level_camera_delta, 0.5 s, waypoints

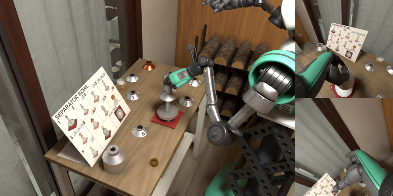R 288 503 1304, -89 33 -31, -31 5 95, 72, tips 15 -12 123, 15 105 124, 6 44 75, -10 40 66, -21 39 60. L 95 809 1119, -31 80 51, 86 0 52, 13, tips 15 -28 124, 16 -66 125, 6 -45 63, -10 -43 56, -22 -42 50. Base. Camera 1846, -1 63 78, 100 2 0

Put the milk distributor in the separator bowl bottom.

R500500500500500500499t500500500i500500500m500499500r500500500l501500500 L501512500500502500487t501493498i501506498m500500500r500500500l500500500
